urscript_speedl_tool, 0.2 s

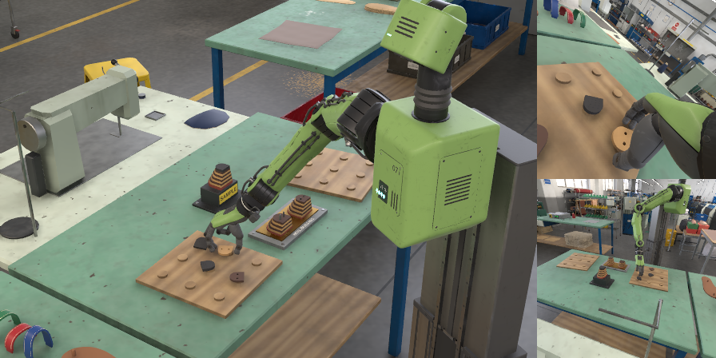R -130 1254 1821, -2 100 1, -97 -2 26, 52, tips 15 13 124, 24 81 125, 7 80 126, -10 40 66. Base. Camera 1283, 0 49 87, 100 1 0

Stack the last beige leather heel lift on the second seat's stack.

speedl(in_tool([-0.001, -0.002, 0.001, 0.01, 0.00, 0.00]), a=5)
rq_move(139)
set_thumb([0.000, 0.009, 0.000])
set_index([0.000, -0.012, 0.000])
set_middle([0.000, -0.014, 0.000])
set_ring([0.000, 0.000, 0.000])
set_base([0.000, 0.000, 0.00])
